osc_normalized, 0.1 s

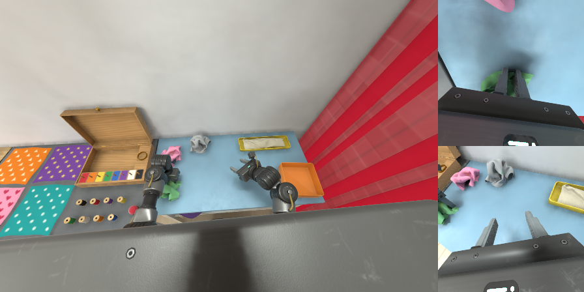R 442 -129 148, 63 43 -65, 57 -82 0, 60. L 434 237 14, -9 0 -100, -19 -98 2, 14. Base. Head -5 57. Camera 120 -6 838, 54 -5 -84, -9 -100 0

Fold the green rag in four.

[0.000, 0.000, 0.000, 0.000, 0.000, 0.000, -0.09, 0.000, 0.000, 0.000, 0.005, -0.001, -0.001, 0.87, 0.000, 0.000, 0.000, 0.000, 0.000]
